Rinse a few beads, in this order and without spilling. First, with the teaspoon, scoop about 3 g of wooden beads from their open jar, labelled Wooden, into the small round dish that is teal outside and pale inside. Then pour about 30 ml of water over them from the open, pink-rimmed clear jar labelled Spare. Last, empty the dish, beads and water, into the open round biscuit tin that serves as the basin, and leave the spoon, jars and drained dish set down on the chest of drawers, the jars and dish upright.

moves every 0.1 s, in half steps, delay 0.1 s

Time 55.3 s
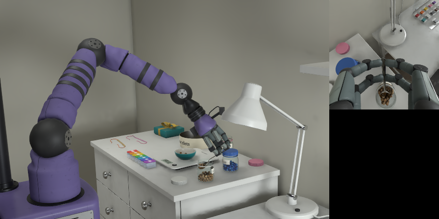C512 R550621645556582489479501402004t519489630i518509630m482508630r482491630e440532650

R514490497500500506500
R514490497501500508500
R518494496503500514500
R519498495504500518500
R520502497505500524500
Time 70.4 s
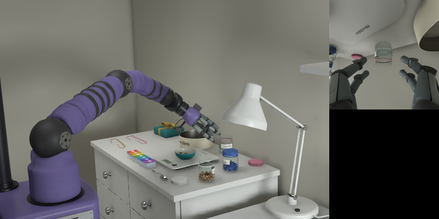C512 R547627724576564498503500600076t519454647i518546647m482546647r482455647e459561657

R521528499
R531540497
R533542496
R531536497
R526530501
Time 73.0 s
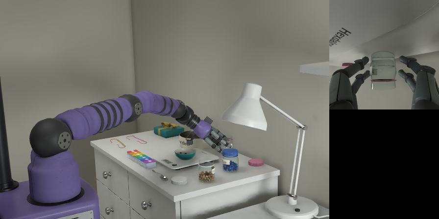C512 R558640724576565498503500600066t519460647i518541647m482541647r482460647e466583656

R499498498t500505500i500495500m500495500r500505500
Rt500505500i500495500m500495500r500505500
R501498497t500505500i500495500m500495500r500505500
Rt500505500i500495500m500495500r500505500
Rt500505500i500494500m500499500r500505500
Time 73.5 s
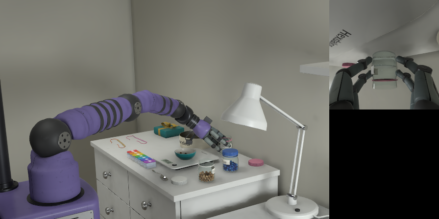C512 R557640724576564498503500600052t519467647i518535647m482535647r482467647e466582656

Rt500502499i500498499m500498499r500502499
Rt500506498i500491498m500490498r500509498
Rt500511497i500483496m500482496r500516496
Rt500514497i500480495m500479495r500519495
R502500499t500513497
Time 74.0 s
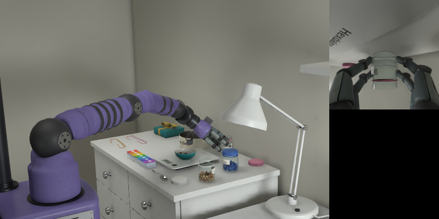C512 R558640724576565498503500600048t519469646i518533646m482533646r482468646e466582656

R500500500
hold
hold
hold
hold
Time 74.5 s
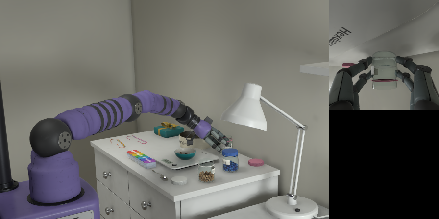C512 R558640724576565498503500600048t519469646i518533646m482533646r482468646e466582656

R500500500
R502500499
hold
hold
R499494498
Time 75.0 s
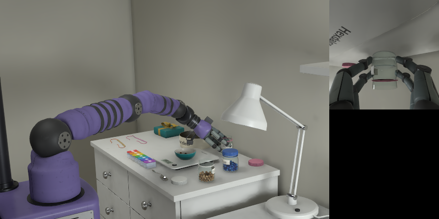C512 R558640724576565498503500600048t519469646i518533646m482533646r482468646e466583656

R499486498
R500470500
R499460498
R500454500
R499458503
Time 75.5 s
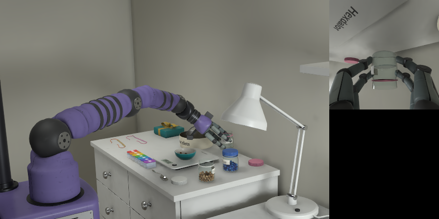C512 R558632723576565498503500600048t519469646i518533646m482533646r482468646e466576656

R497468503
R499482503
R501492502499500498500
R500496500
R499496498
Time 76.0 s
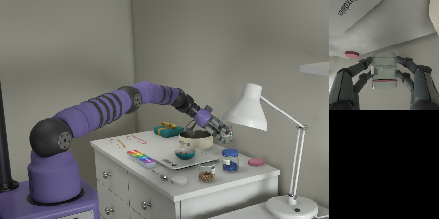C512 R558628724577564498503500600048t519469646i518533646m482533646r482468646e465575656

hold
R501500497
hold
hold
R490496495501500502500
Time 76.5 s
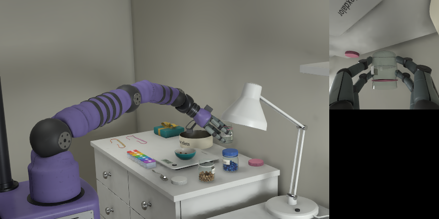C512 R558628724577564498503500600048t519469646i518533646m482533646r482468646e465574656

R477492489500500504500
R456486480500500506500e483416489
R441486473501500508500
R432482468500500511500
R428482467500500513500
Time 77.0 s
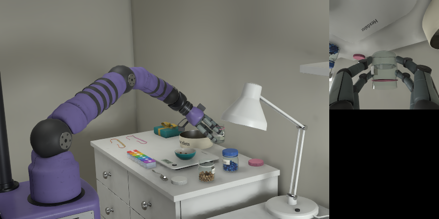C512 R545625718573569499502500600048t519469646i518533646m482533646r482468646e459552653

R430486467499500515500
R433488463500500517500
R431490464499502520500
R432492466500502523500
R432494468500500528500
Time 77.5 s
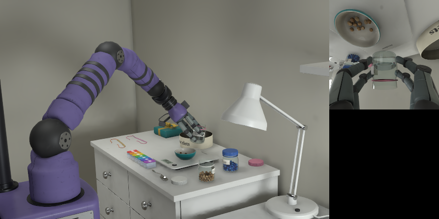C512 R525622709560580499502499600048t519469646i518533646m482533646r482468646e454533644

R432496468499500530500
R433500470499500532500
R438502472500500534500
R450504476500500534500
R461506482500500534500
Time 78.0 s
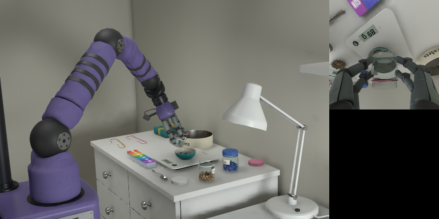C512 R507623701534594499502500600048t519469646i518533646m482533646r482468646e457524634

R474510488500502534500
R485512493500500534500
R494512496501500532500
R500512500501500532500
R501510502501500532500
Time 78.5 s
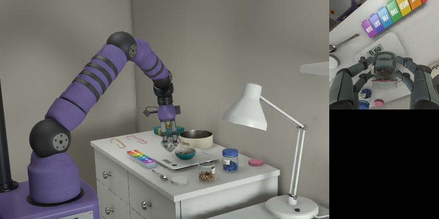C512 R502626699503600500503500600048t519469646i518533646m482533646r482468646e469529630

R503508501500500530500
R503502501500500530500
R503502501500500528500
R504502499501500525500
R503500497501500525500
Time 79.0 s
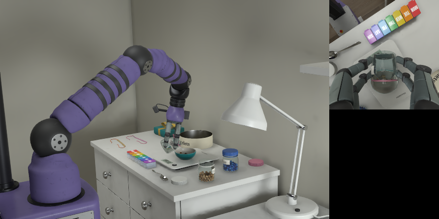C512 R502628699473596501502500600048t519469646i518533646m482533646r482468646e479541630

R499498498501500521500
R506500498500500517500
R506500498499500513500
R506498498500500511500
R504498499500502511500
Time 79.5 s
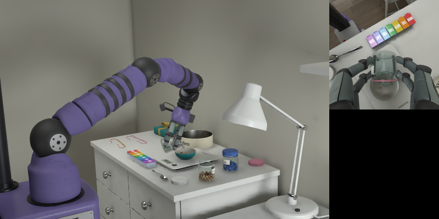C512 R502627699459591501502500600048t519469646i518533646m482533646r482468646e484549631

R504498499500502513500
R503500501500500513500
R502500499500500511500
R500500500501500508500
R498498501
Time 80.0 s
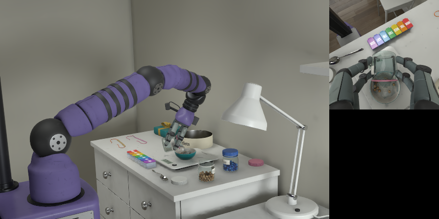C512 R503627699451587501503500600048t519469646i518533646m482533646r482468646e486556632

R499498503501500502500
R498498501499500498500
R497498499499500485500
R496496500499500475500
R493496498500498466500
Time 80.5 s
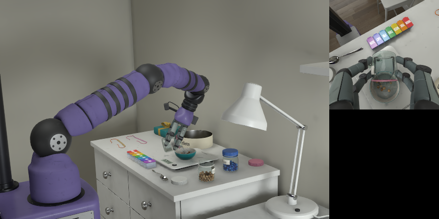C512 R502627699459591501503500600048t519469646i518533646m482533646r482468646e484550631

R494498500499500462500
R492496501499500464500
R494494500501500463500
R496492500500500461500
R496490500499500462500e452452503
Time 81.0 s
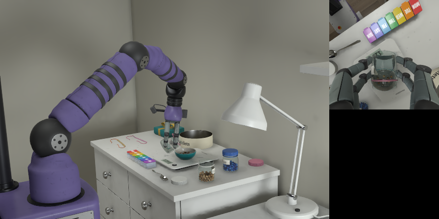C512 R502626699494600501503500600048t519469646i518533646m482533646r482468646e472532630

R497490499499500464500
R499490498500500466500
R498490501499500475500
R498494501499500485500
R502498499500500494500
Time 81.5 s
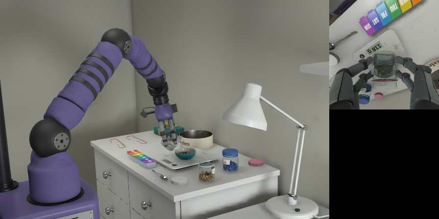C512 R502625700520598500502500600048t519469646i518533646m482533646r482468646e461524632

hold
R497496497
R497498499
R499500503
hold
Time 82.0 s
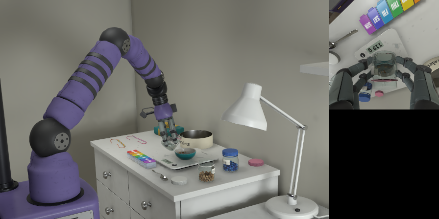C512 R502624699521598500503500600048t519469646i518533646m482533646r482468646e461524631

R503498503499500496500
R513498506499500492500
R526498514500500483500
R544496522501500474500
R557494528501500468500
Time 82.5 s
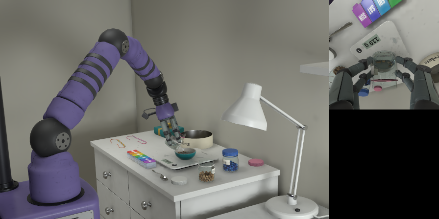C512 R509624702533594499502500600048t519469646i518533646m482533646r482468646e458526635

R564496527499500464500
R567496530499500464500
R568498532500500466500
R570504532499500468500
R570512533500500472500
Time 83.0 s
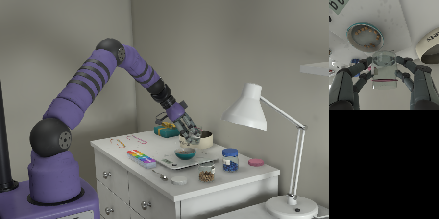C512 R529623711561579498503500600048t519469646i518533646m482533646r482468646e455536646

R575518534500500477500
R579524534499500481500
R579530534501500485500
R577530533501500487500
R564530527500500489500
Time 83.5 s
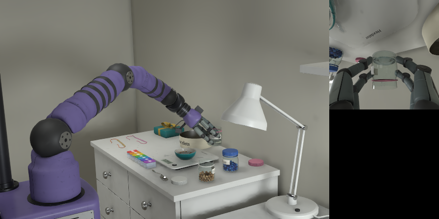C512 R550630721574568498503500600048t519469646i518533646m482533646r482468646e462561655

R551536522501500491500
R534534511
R516530503
R504526500
R500518500499500498500
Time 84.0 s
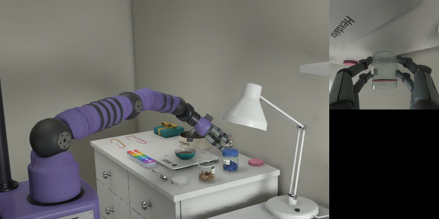C512 R558639723576565498503500600048t519469646i518533646m482533646r482468646e466581656

R498508501
Ri501481496m501481496r501519496
hold
R497500503500498500500t499513497i501481496m501481496r501518496
Ri501481496m501481496r501518496
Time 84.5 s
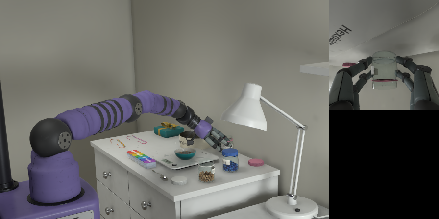C512 R558640723577564498503500600048t519469646i518533646m482533646r482468646e466582656

Ri501481496m501481496r501519496
Ri501481496m501481496r501519496
R499498498i501481496m501481496r501519496
R499498496t500507499i501490498m501490498r501509498
Rt500499500i500499500m500499500r500499500
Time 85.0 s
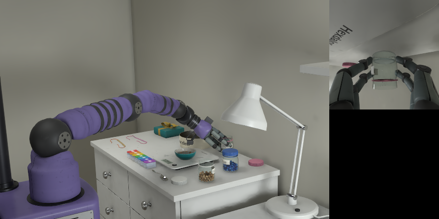C512 R558640723577564498503500600048t518468646i518533647m482533646r482468647e466581656

R498500501500500500500i500501500m500501500
R497498503t500499500i500502500m500502500r500499500
Rt500499500i500502500m500502500r500499500
R500500500t500498500i500502500m500502500r500498500
Rt500492500i500508500m500508500r500492500
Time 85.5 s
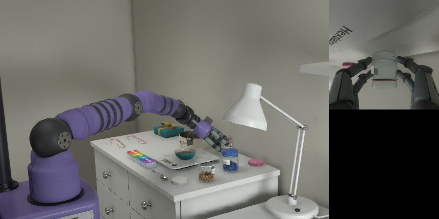C512 R558640723577564498503500600054t518466647i518536647m482536647r482466647e466582656

Rt500488500i500512500m500512500r500487500
Rt500490500m500509500
R497496499i500505500
R497488497t500497500i500502500m500502500
R486470497i500502500m500502500r500498500
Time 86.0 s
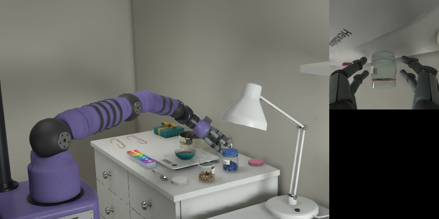C512 R557639724577564498503500600077t518453647i518547647m482547647r482453647e465580656

R473450497t500497500i500503500m500504500r500497500
R463438499i500503500m500503500
R465444498t500498500r500498500
R474460499m500501500
R487478500i500501500r500499500
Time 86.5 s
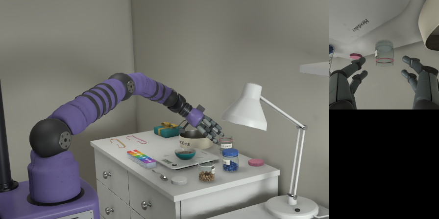C512 R549626723577564498503500600083t518450647i518550647m482550647r482450647e460562656

hold
R496498501
hold
hold
R496498506501498502500t500506500i500495500m500495500r500505500
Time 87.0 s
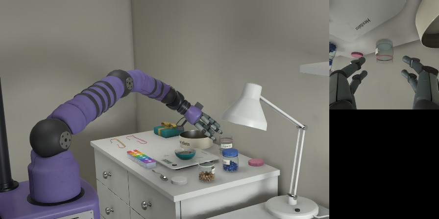C512 R548625724576564498503500600084t518450647i518550647m482550647r482450647e459561656

R487494516501490502500t500512500i500489500m500489500r500511500
R466488541500474506500t500511500i500489500m500488500r500512500
R446482567498460511500t500507500i500488500m500488500r500512500
R438486579497452514500t500507500i500488500m500488500r500512500
R438496579497450514500t500511500i500488500m500488500r500512500
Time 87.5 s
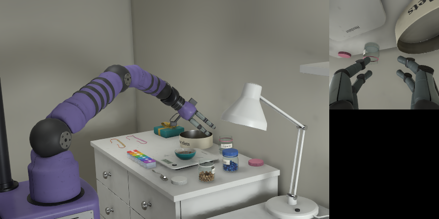C512 R537622738569570518475500597055t518464647i518535647m482534647r482466647e458556655

R439510576496452512500t500512500i500488500m500489500r500511500
R441518571495456510500t500505500i500494500m500494500r500506500
R461518551496468508500t500505500i500496500m500496500r500504500
R482510526500484504500t500505499i500494498m500494498r500506498
R493502509t500502500i500498500m500499500r500501500
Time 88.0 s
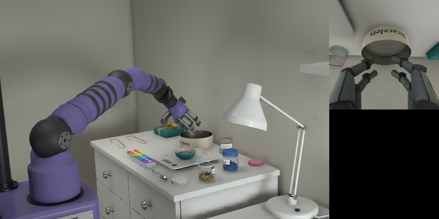C512 R525625754554576536445500583030t518476647i518523647m482523646r482477646e460562656

Rt500501500
R500500500
R499500498500500500500i500501500
R499500498
hold
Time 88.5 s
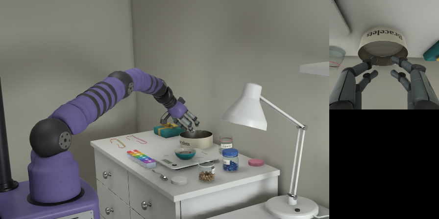C512 R524626754553577536444500583029t518477647i518523647m482523647r482477647e460562656

R503498497
hold
R502502499
R498510501
R497518499
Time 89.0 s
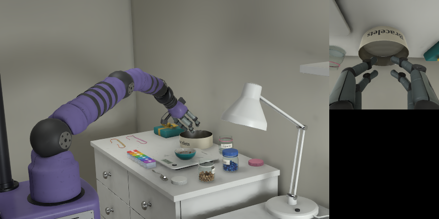C512 R524627755553577536444500583030t518477647i518523647m482523647r482477647e460562656

R501532497
R500534496
R493528492
R487518488
R479508484e499470492
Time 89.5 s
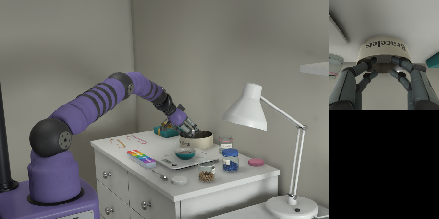C512 R523634753553576536444499583029t518477647i518523647m482523647r482477647e459562657

R475506484
R472502483t500499500
R472502483
R473502485
R480496486498500501500
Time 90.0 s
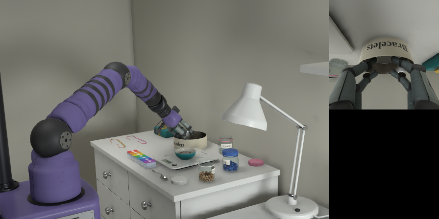C512 R517634748553576536444499583029t518478646i518523647m482523647r482477647e457552654

R489488493
R499468503
R499446503
R498442501
R498460501
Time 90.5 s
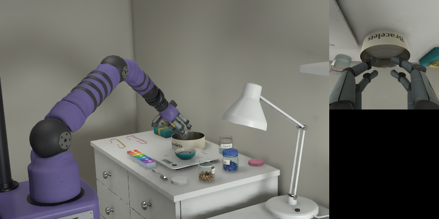C512 R515624748553577536444500583030t518477646i518523647m482523647r482477647e456547652

R500482500
hold
R497496497
R499498498
R506500498
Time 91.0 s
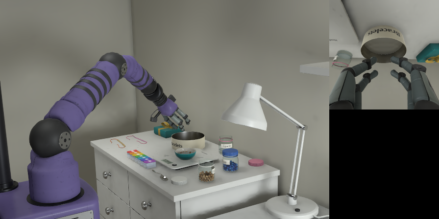C512 R515622748553577536444500583030t518477646i518523647m482523647r482477647e456545652

R506500493500498500500t500494500i500506500m500506500r500494500
R503496490498496501500
R501492480497492503500
R501490468494486507500t500493500i500507500m500507500r500493500
R504486454493482509500t500496500i500505500m500505500r500495500
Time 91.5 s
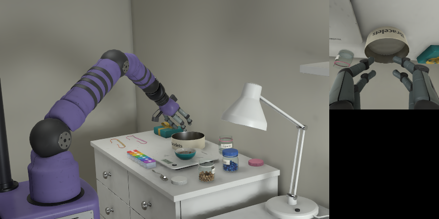C512 R516620742547580537437501578047t518468647i518531647m482531647r482469647e459541647

R502488448491480510500t500492500i500509500m500509500r500491500
R501490446491478510500t500488500i500512500m500512500r500488500
R500492444489476511500t500484500i500516500m500516500r500484500
R503492441487476511500t500483500i500518500m500518500r500482500
R503494441487476511500
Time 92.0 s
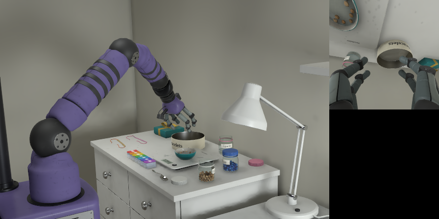C512 R516618726531587538422501562088t518448647i518551647m482552647r482449647e469532632

R503496441488476509500
R504498443488476509500
R502502444486476509500
R504506443486476507500
R502506444486476507500
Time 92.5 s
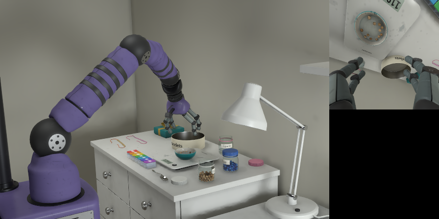C512 R516619710516593532409501542095t518445647i518555647m482556647r482445647e478529619

R501506446488478507500
R503508450487480505500
R503508456489482504500
R502508465491486504500
R502508471493488503500
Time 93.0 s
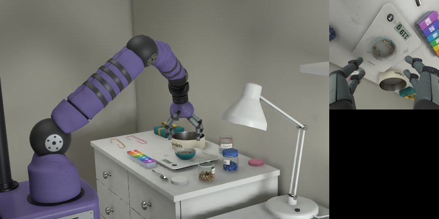C512 R516621698507597525404501527095t518445647i518555647m482556647r482445647e483530611

R500506478494492502500
R501504485496494501500
R500502494
R499502498
hold
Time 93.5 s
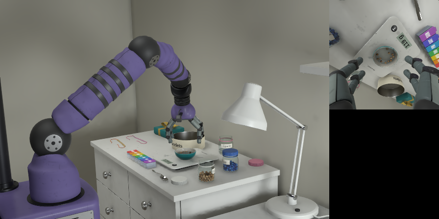C512 R516622695505597522402500522095t518445647i518555647m482556647r482445647e484530609

hold
hold
hold
hold
R502498499
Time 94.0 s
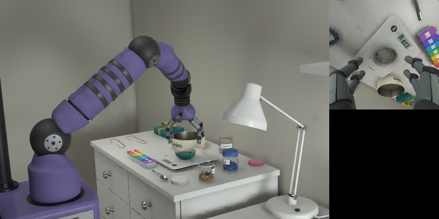C512 R516622695505597522402500522095t518445647i518555647m482556647r482445647e484530609

hold
hold
hold
R498506501
R497514503t500501500i500499500m500499500r500501500
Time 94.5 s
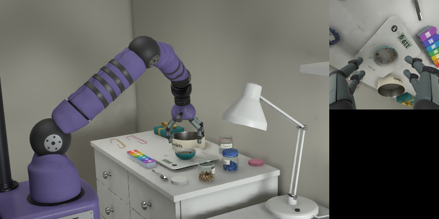C512 R517622695505597522402500522095t518445647i518555647m482556647r482445647e485530609

R496528508498500501500
R497540510t500502500i500498500r500502500
R498544511t500503500i500497500m500497500r500503500
R499538509t500507501i500491501m500491501r500509501
R498528505t500503500i500497500m500497500r500503500
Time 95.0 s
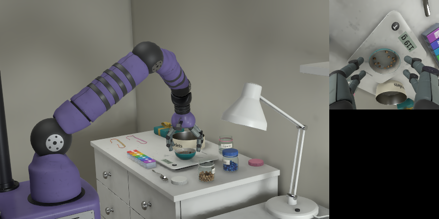C512 R516633697505598521403500522083t518450647i518550647m482550647r482450647e487536614

R498522505i500496500m500497500r500503500
R500516506t500506500i500489500m500490500r500510500
R501508504t500498500i500500499m500500499r500500499
R501502502t500498499i500505499m500504499r500496499
Rt500496499m500506499r500494499
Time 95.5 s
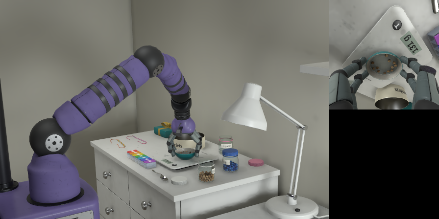C512 R516637699505598522402500522081t518450647i518547647m482548647r482452647e487538615

Rt500499500i500504500m500503500
R499500498r500499500
Rt500505500i500496500m500497500r500504500
Rt500507500i500494500m500491500r500506500
Rt500505500m500490500
